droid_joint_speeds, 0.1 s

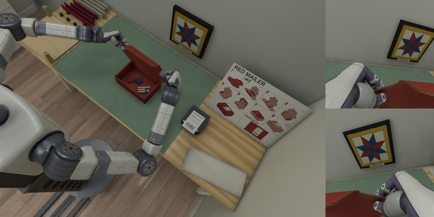R joints 33 34 -13 95 55 -61 49, 663 -219 977, 20 74 -64, 96 -27 0, 4, tips 14 37 125, 21 52 126, 4 60 126, -13 56 122, -27 54 110. L joints 81 43 -93 95 48 -28 104, 669 65 977, 15 -75 -64, -98 -19 0, 1, tips 15 -37 125, 21 -52 126, 4 -54 125, -13 -53 123, -28 -55 109. Torso joints 680. Base. Camera 178 -510 1837, 34 20 -92, 60 -80 5

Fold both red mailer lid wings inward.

[-0.40, -0.13, 0.08, 0.75, -1.26, -0.15, 1.27, 1.00, 0.009, 0.042, -0.012, -0.001, -0.019, -0.012, 0.000, 0.000, 0.000, 0.000, 0.000, 0.000, 0.000, 0.000, 0.000, -0.41, -0.08, 0.48, 0.50, -1.15, -1.20, 1.18, 1.00, -0.001, -0.061, -0.017, 0.000, 0.053, -0.016, 0.000, -0.036, -0.010, -0.001, 0.018, 0.003, -0.001, 0.041, 0.000, -0.001, 0.000, 0.000, 0.00]
